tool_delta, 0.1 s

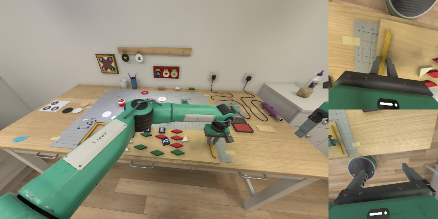R 533 300 249, 0 100 0, 100 0 -3, 110. L 266 527 379, 0 100 0, -100 0 9, 21. Base. Camera 562, 0 61 79, 100 0 0

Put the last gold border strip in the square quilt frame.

R500500500 L499500506 B500500500
